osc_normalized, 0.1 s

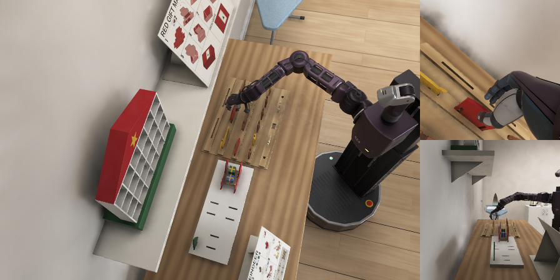R 468 -537 123, 1 0 -100, 66 -75 0, 23, tips 13 21 105, 17 57 105, 4 57 105, -10 58 103, -23 59 92. Base. Camera 953 283 1794, -16 -40 -90, -85 52 -8

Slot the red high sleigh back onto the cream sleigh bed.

[-0.010, -0.012, -0.001, 0.001, 0.007, -0.004, 0.44, 0.000, 0.000, 0.000, 0.000, 0.000, 0.000, 0.000, 0.000, 0.000, 0.000, 0.000, 0.000, 0.000, 0.000, 0.000, 0.000, 0.000, 0.000]
